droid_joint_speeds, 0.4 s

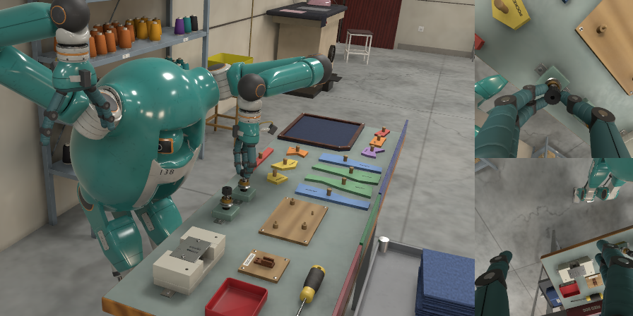R joints 79 139 -26 112 -44 105 109, 285 -420 1127, 0 0 -100, 0 100 0, 126, tips 0 -75 146, 12 74 147, -12 74 147. L joints 126 50 -76 119 -75 86 66, 379 27 931, 0 -1 -100, 86 -51 1, 16, tips 0 17 145, 12 -17 146, -12 -16 146. Torso joints 381. Base. Camera 1158 -962 1495, -58 71 -39, 76 65 6

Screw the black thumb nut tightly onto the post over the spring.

[0.00, 0.00, 0.00, 0.00, 0.00, 0.00, 0.00, 0.00, 0.000, 0.000, 0.000, 0.000, 0.000, 0.000, 0.000, 0.000, 0.000, -0.14, -0.04, 0.17, 0.00, -0.07, 0.13, -2.01, 0.99, 0.000, 0.000, 0.000, 0.000, 0.000, 0.000, 0.000, 0.000, 0.000, 0.000, 0.000, 0.000, 0.000]
